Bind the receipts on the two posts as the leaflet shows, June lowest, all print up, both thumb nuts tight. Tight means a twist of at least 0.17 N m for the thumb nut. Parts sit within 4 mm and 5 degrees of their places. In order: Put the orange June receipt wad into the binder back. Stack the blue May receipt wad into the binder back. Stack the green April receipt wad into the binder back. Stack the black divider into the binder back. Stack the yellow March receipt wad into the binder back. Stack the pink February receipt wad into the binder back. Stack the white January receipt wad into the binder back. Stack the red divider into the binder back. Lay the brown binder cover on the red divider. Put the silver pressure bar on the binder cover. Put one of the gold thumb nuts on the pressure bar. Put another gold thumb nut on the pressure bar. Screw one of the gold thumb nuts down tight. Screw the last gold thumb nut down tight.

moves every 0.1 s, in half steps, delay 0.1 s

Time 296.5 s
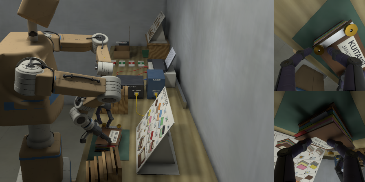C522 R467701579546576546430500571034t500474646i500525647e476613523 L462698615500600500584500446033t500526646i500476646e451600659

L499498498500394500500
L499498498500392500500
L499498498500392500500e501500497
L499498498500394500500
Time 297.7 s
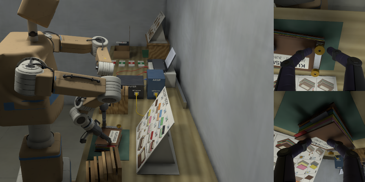C522 R467701579546576546430499571034t500474646i500525647e476613523 L462698614500600500480500598033t500526646i500476646e451604660

L497498499500394500500
Rt500499500 L497498499500392500500e500498500
Rt500499500 L499498498500392500500
Ri500505502 L499496498500392500500
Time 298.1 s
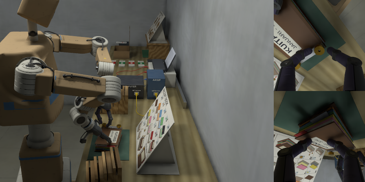C522 R467701579546576546430500571034t500474646i500525647e476613523 L462698615500600500417500556033t500526646i500476646e451604660

L498498501500400500500e496514508
L498498501500436500500
Rt500500501 L499498498500476500500
hold
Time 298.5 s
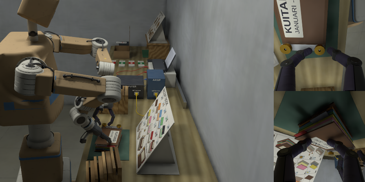C522 R467701579546576546430499571034t500474646i500525647e476612523 L462698615500600500400500502033t500526646i500476646e450606661

hold
Rt500500499 L497498499500502500500t500495500i500506500
Ri500504501 Lt500499500i500502499
L497498499500504500500t500494499i500511497
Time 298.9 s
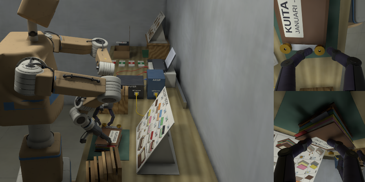C522 R467701579546576546430499571034t500475646i500525647e476613523 L462698615500600500400500501029t500523646i500478647e450607661

Lt500496500i500505500
L497498499500504500500t500497501i500503501
Rt500501501 Lt500497501i500496501
L497498499500504500500t500497499i500506498
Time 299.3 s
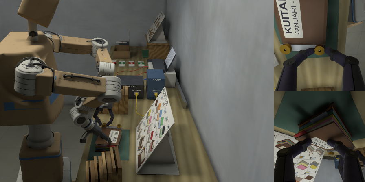C522 R467701579546576546430499571034t500474646i500525646e476612523 L462698615500600500400500504022t500520646i500481647e450606661

L499498498500514500500t500490496i500516494
L499498498499550498500t500485493i500526489
L499498498499586498500t500484493i500525489
L497496499500604500500t500483493i500525489e506478491
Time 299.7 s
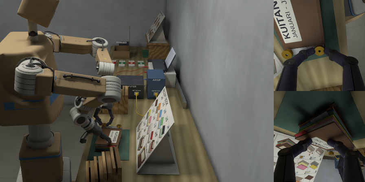C522 R467701579546576546430500571034t500475646i500525647e476613523 L462698615500600499404500528018t500518645i500483646e450606661

Ri500503502 L497496499502610499500
L497498499500608500500
L497498499500610500500
Ri500503501 L499496498500608500500e505476489
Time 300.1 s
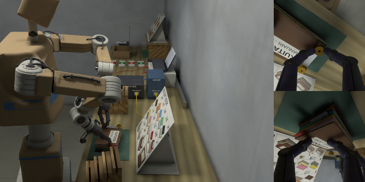C522 R467701579546576546430499571034t500475646i500525647e476613523 L462699615500600500452500587017t500517645i500484646e451602659

L499496498500610500500
L499496498500608500500
Rt500500499 L499496498500608500500
L497498499500608500500e502480489
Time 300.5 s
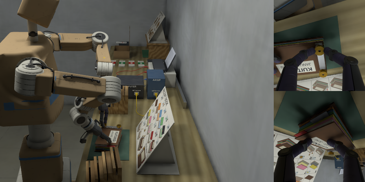C522 R467701579546576546430500571034t500475646i500525647e476613523 L462698615500600500530500596017t500518645i500484646e452598657

L499498498500608500500
Ri500503501 L499496498500610500500
L499496498500610500500
L497498499499608498500e501490494
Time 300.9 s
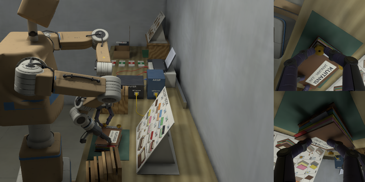C522 R467701579546576546430499571034t500475646i500525646e476612523 L462698615500600500589500546017t500518645i500484646e453594655

L499496498499608498500
L499496498500610500500e501502502
Rt500501501i500503502 L499498498502610499500
L499498498500610500500e502500499
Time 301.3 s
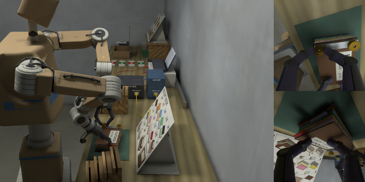C522 R467701579546576546430499571034t500475646i500525646e476612523 L462699615500600500595500470017t500517645i500483646e453592654

L499496498500608500500e501500502
L499498498499608498500e500504507
Ri500502501 L497498499499608498500e499502503
L497496499500610500500
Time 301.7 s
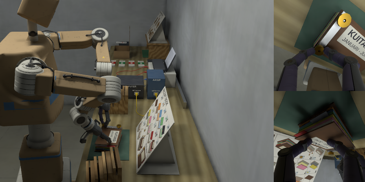C522 R467701579546576546430500571033t500475646i500525647e476613523 L462699615500600500535500407017t500517645i500483646e453592654

L499496498500608500500e500502500
L499498498500606500500
L499498498500608500500e501504502
L499496498500610500500
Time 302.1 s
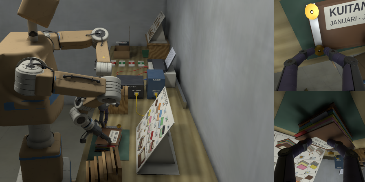C522 R467701579546576546430500571033t500475646i500525647e476613523 L462699615500600500459500409017t500517645i500483646e453592654

L497498499500608500500
L497498499500610500500
Rt500500499 L497496499500602500500
L499496498500566500500
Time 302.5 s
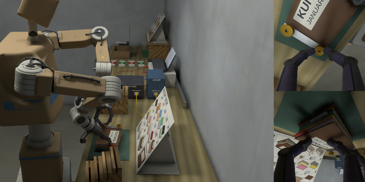C522 R467701579546576546430500571033t500475646i500525647e476613523 L462699615500600500410500456017t500517645i500483646e453590652

L499498498500526500500
Ri500502501 Lt500484493i500526488
hold
L497496499t500488495i500520491
L497496499500498500500t500496499i500507498
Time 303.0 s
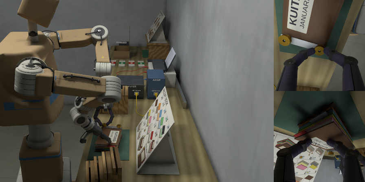C522 R467701580546576546430499571033t500475645i500524646e476613523 L462699615500600500403500474017t500517645i500483646e453588651

L497496499500494500500t500501500i500499500
Rt500501501 L497496499500482500500t500503500i500497500
L499496498500466500500t500505500i500495500
L499496498500436500500t500506500i500494500
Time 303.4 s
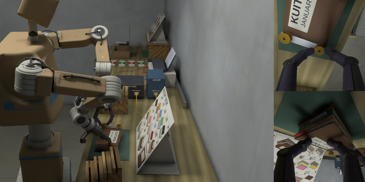C522 R467701579546576546430499571033t500475646i500525646e476613523 L462698615500600500406500465022t500520645i500481646e453589651

L497498499500410500500t500504500
L498498501500396500500i500497500
L500498500500394500500
L499498498500392500500
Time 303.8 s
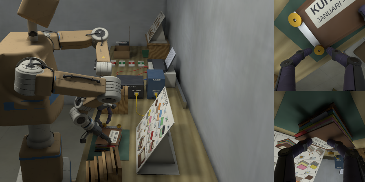C522 R467701579546576546430500571033t500476646i500525647e476613523 L462698614500600500445500416032t500524646i500476646e453592654

L497498499500390500500
Rt500499500 L497498499500392500500
L497498499502392499500
L499498498502394499500
